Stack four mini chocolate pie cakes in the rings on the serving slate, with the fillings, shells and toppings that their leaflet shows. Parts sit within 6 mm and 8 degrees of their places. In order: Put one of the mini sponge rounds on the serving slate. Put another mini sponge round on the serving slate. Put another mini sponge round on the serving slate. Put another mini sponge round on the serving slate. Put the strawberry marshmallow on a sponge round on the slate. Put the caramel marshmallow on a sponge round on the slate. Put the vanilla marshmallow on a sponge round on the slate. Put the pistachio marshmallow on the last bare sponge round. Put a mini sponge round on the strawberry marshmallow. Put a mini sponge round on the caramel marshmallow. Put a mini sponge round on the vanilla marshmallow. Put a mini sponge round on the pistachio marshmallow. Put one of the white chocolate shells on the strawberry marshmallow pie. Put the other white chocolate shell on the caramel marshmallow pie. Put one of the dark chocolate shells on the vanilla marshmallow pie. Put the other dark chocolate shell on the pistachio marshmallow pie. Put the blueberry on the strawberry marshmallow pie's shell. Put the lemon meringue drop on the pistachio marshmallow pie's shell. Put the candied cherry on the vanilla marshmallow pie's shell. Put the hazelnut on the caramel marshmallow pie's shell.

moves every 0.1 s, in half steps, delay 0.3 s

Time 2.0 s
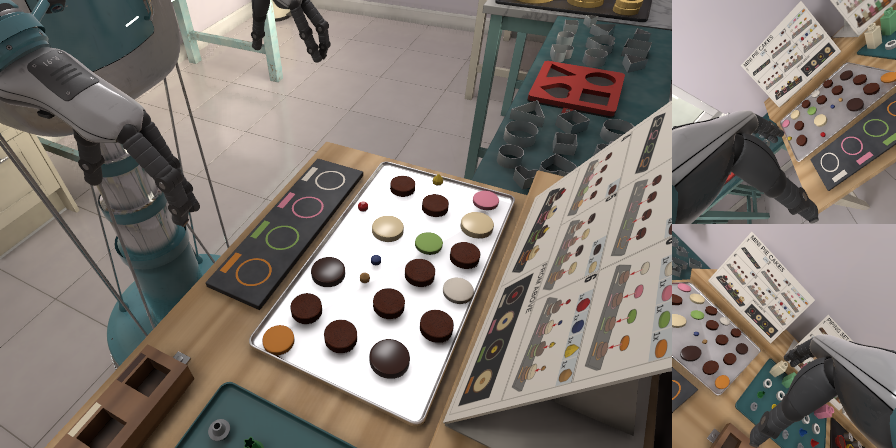C544 R445573343500600500590500456096t515488623i521606624m504606625e362564344 L471587448500600500410500544096t515512623i521394624m504394625e474550527

hold
B505499499
B518498496
B533496493
B545495491
B548495490
B542496491
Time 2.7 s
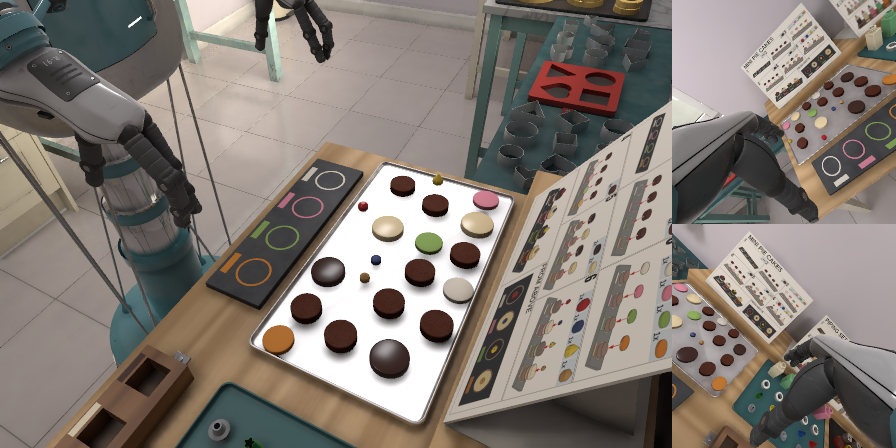C544 R449572339500600500589499455096t515488623i521606624m504606625e367564340 L476587443500600500411501545096t515512623i521394624m504394625e481550522

B528497494
B512498497
hold
hold
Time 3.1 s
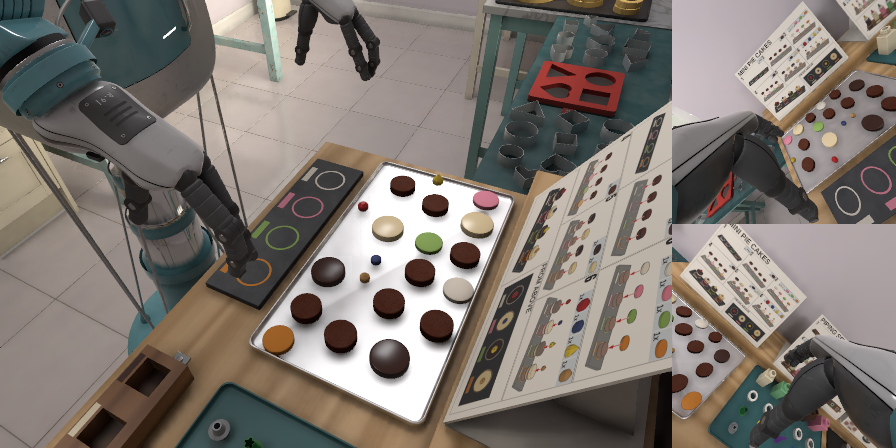C544 R462573326500600500588500453096t515488623i521606624m504606625e379564330 L493587430500600500412500547096t515512623i521394624m504394625e497550510

hold
hold
hold
hold
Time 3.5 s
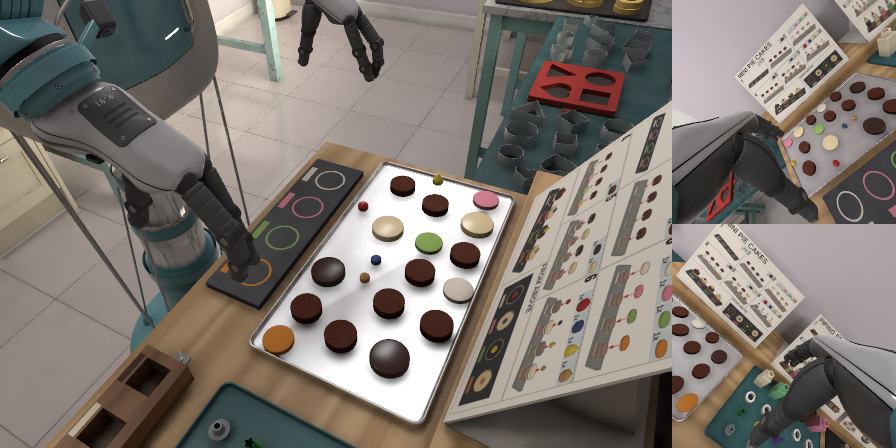C544 R461573327500600500588500453096t515488623i521606624m504606625e379564330 L492587430500600500412500547096t515512623i521394624m504394625e498550509

hold
R501502502500498500500
R510510509501492502500
R522522522505482505500e514500501
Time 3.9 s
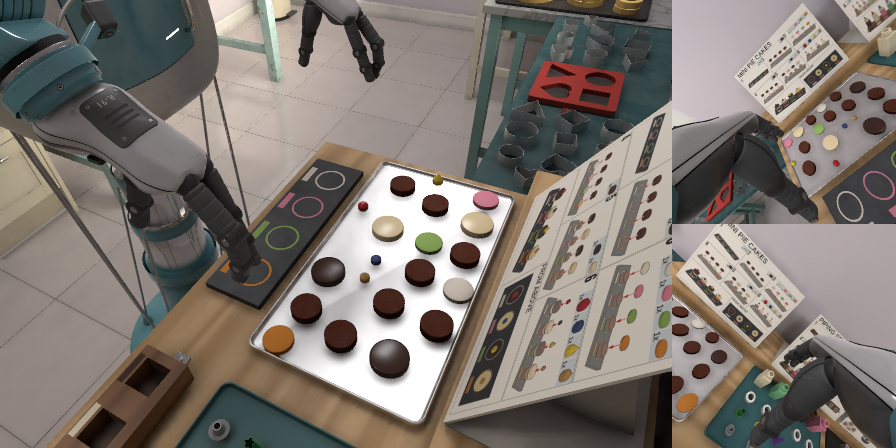C544 R461573327500600500588500453096t515488623i521606624m504606625e379564330 L492587430500600500412500547096t515512623i521394624m504394625e498550509

R536536538510470509500e524496502
R549550553512458509500e534496504
R558560565516448510500e544494506
R562568577519440509500e551492508
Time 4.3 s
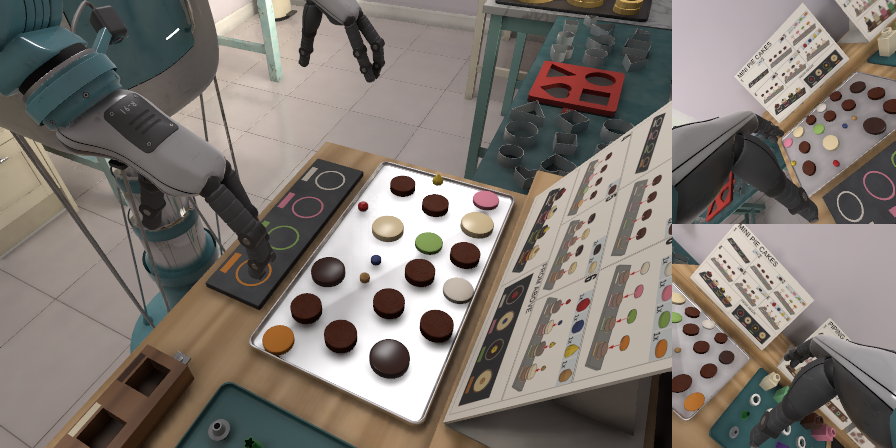C544 R466577331496600503593505464096t515488623i521606624m504606625e382563330 L492587430500600500412500547096t515512623i521394624m504394625e498550509

R564572583519438505500e557488510
R562574583518442502500e559484510
R561572572517446498500e563478511
R560570558514454493500e563474513
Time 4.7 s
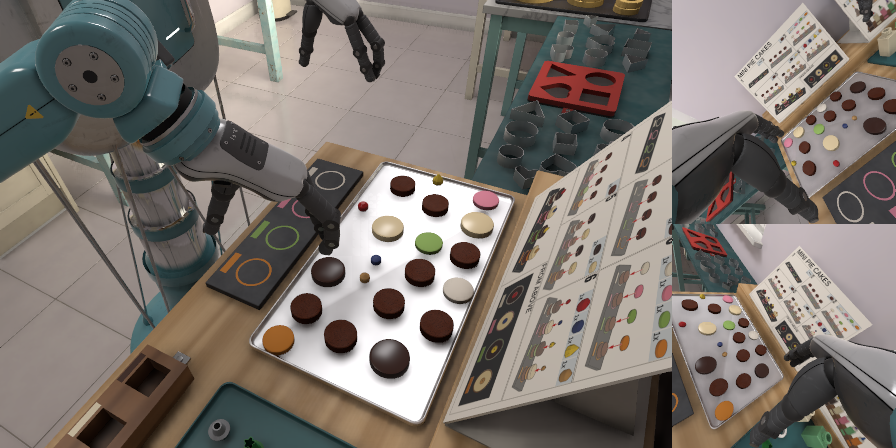C544 R478591346486598512599513505096t515488623i521606624m504606625e392562332 L492587430500600500412500547096t515512623i521394624m504394625e498550509

R559566537509462490500e560470514
R556558514501472486500e556468516
R554548488495482485500e550468514
R551538469490488483500e542468512
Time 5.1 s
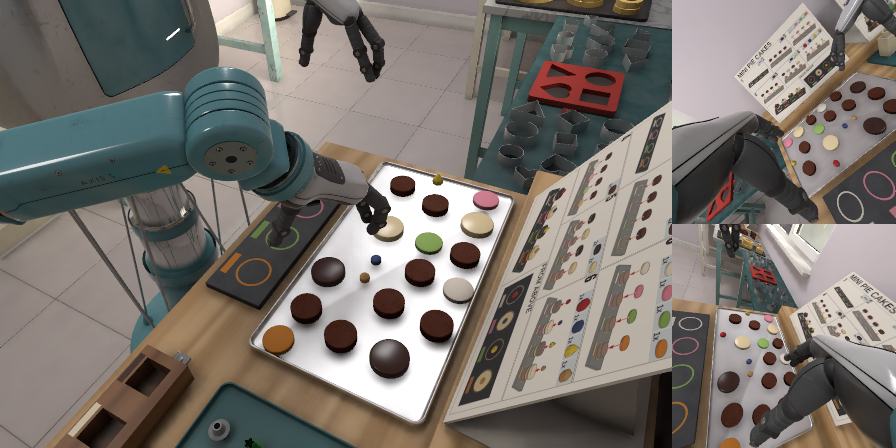C544 R490606359484597516592509539096t515488623i521606624m504606625e406556334 L492587430500600500412500547096t515512623i521394624m504394625e498550509

R545526457486494482500e536470511
R540516454483496484500e528474511
R531508458485498486500e521480507
R520504468488500491500e514486503
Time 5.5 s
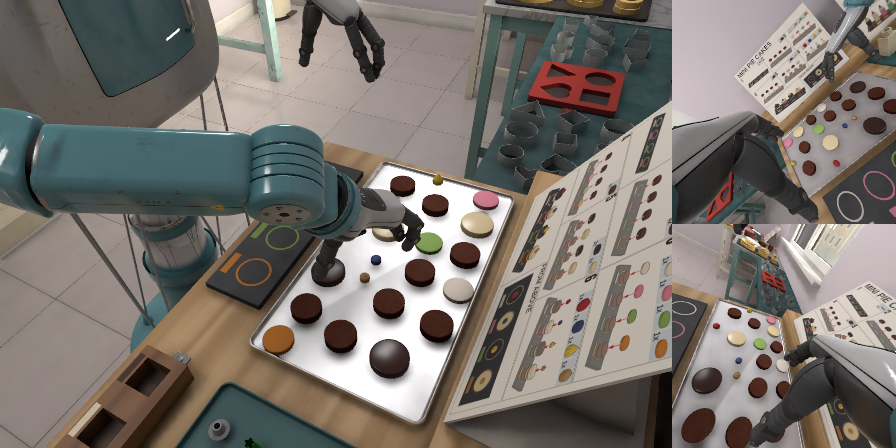C544 R501614353493599508588502548096t515488623i521606624m504606625e415550337 L492587430500600500412500547096t515512623i521394624m504394625e498550509

R512500482
hold
hold
hold
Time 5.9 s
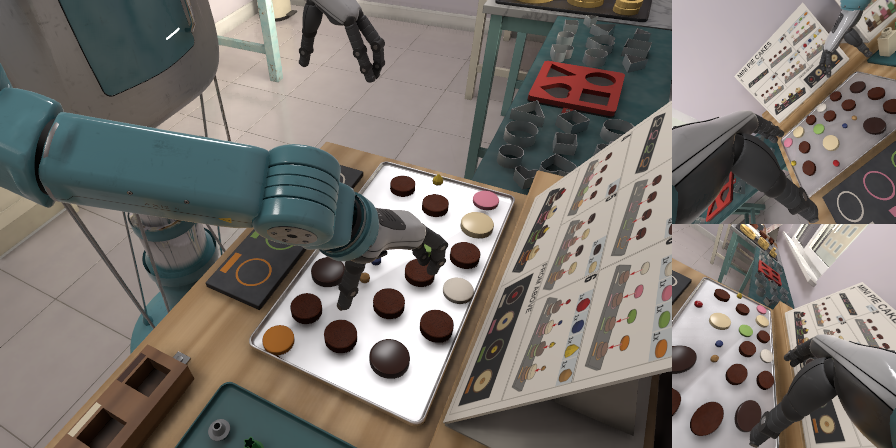C544 R506615346500600500587500549096t515488623i521606624m504606625e419547339 L492587430500600500412500547096t515512623i521394624m504394625e498550509

R500500498
Lt500498501i500502501m500502500
L507504496500506500500t500493501i500507501m500508500
L514510491500512500500t500489501i500511501m500512500
L527516484500522500500t500488500i500513500m500512500
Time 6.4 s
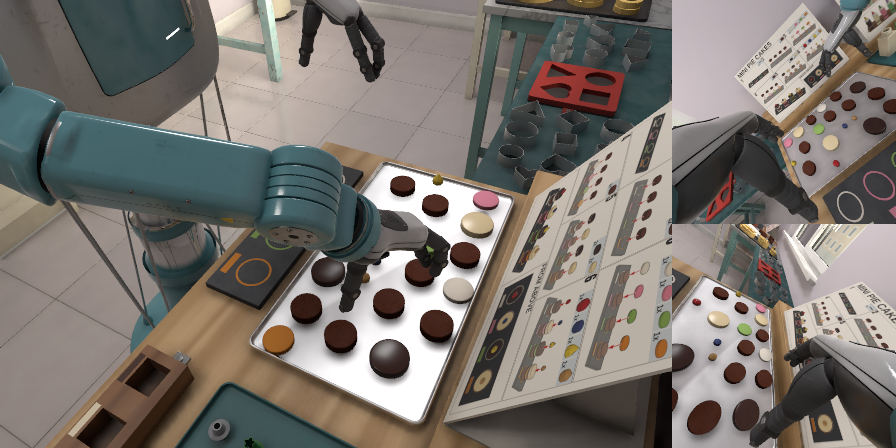C544 R506615346500600500587500549096t515488623i521606624m504606625e419547339 L492587430500600500412500547096t515512623i521394624m504394625e498550509

L536522480500530500500t500488500i500511500m500512500
L545526474500534500500i500506500m500507500
L552528471498536500500t500494500i500503500m500503500
L555530468498538500500t500498500m500501500
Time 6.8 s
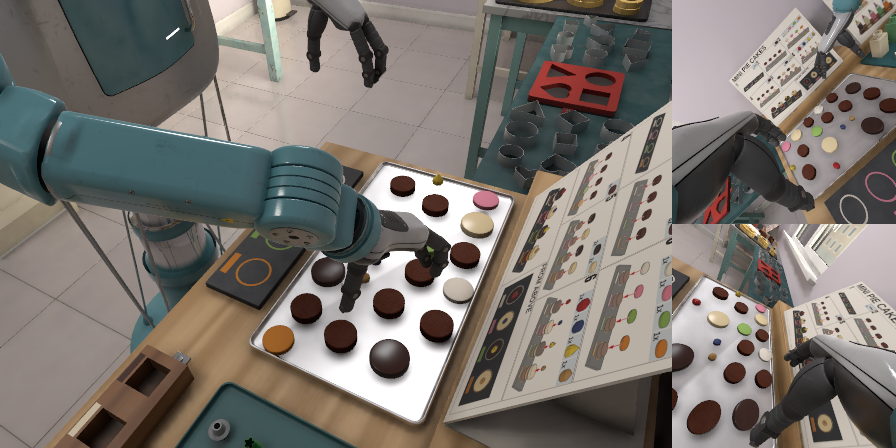C544 R506615346500600500587500549096t515488623i521606624m504606625e419547339 L496590427500600500418500557077t516499624i521408625m504407625e497549512

L555530468498540500500
L555532468498540500500t500495500i500503500m500502500
L555534468498538500500t500498500i500502500
L553538469500538500500i500501500m500501500
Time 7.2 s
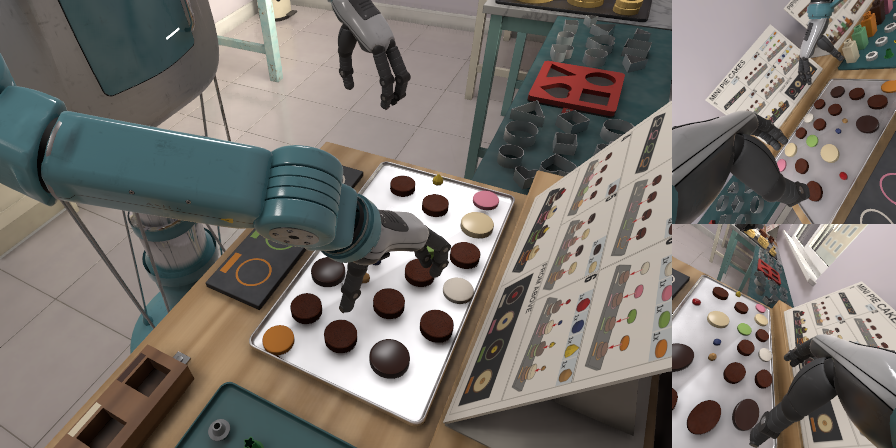C544 R506615346500600500587500549096t515488623i521606624m504606625e419547339 L506596421500600501436499577065t516493624i521413625m504412625e498548513

L551538469500538500500t500495500i500504500m500503500
L548540470498538500500t499500500i500501500m500501500
L546544472498538500500t500496500i500503500m500502500
L540542479498534500500t500502500i501500500m500502500
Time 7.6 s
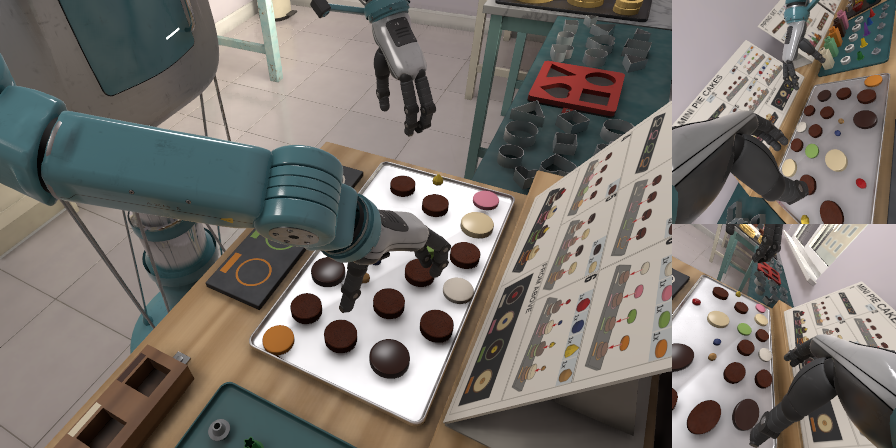C544 R506615346500600500587500549096t515488623i521606624m504606625e419547339 L517603415500600501459499591061t516490624i521415625m504414625e499548507

L531534483499530498500i501500500
L519526490499522498500i500499500m500501500
L510516494500514498500
L505508497
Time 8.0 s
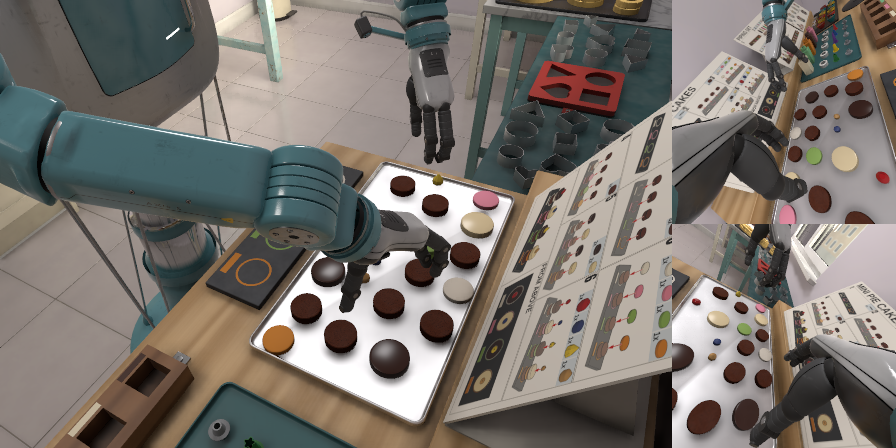C544 R506615346500600500587500549096t515488623i521606624m504606625e419547339 L526612409499600500484500599056t515488624i521417625m504416625e499550498

L502502499
Le502494500
hold
L500500500
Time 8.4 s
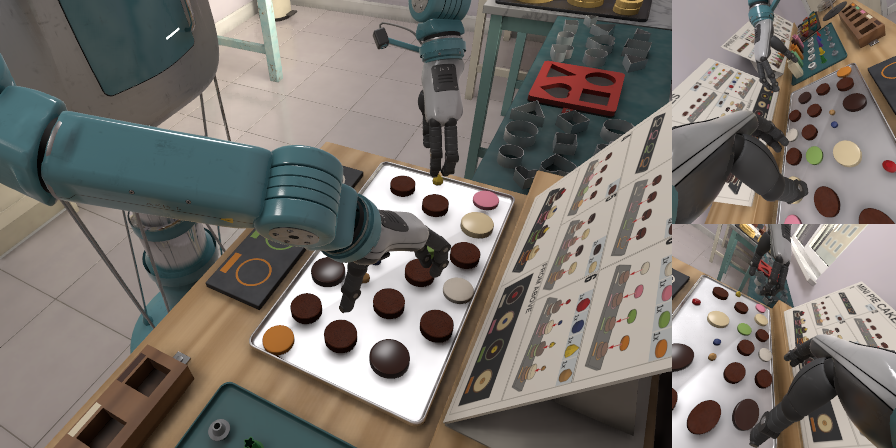C544 R506615346500600500587500549096t515488623i521606624m504606625e419547339 L528615408500600500492500600058t515490624i521417625m504417625e498551495

hold
hold
hold
hold
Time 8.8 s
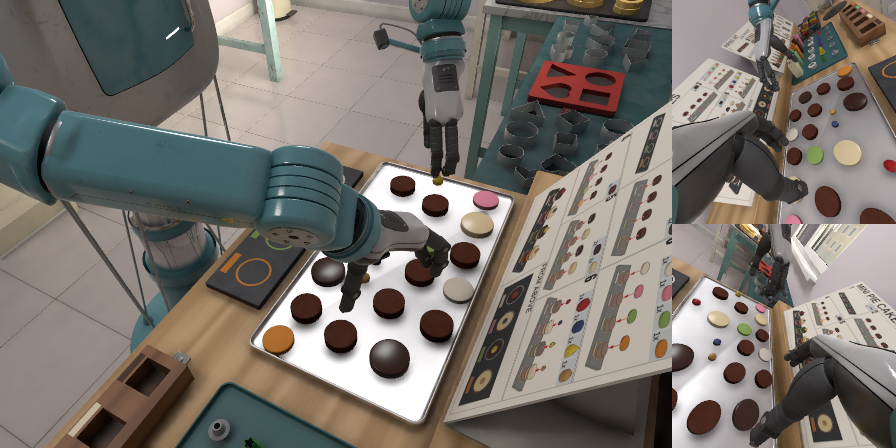C544 R506615346500600500587500549096t515488623i521606624m504606625e419547339 L528615408500600500492500600058t515490624i521417625m504417625e498550495

R500498500
Re496500493 Le503502503
hold
Re497506489 L500498500e505506505
R500498500 Le505508505
Re495510486 Le507510506
Re495508486 Le509510506
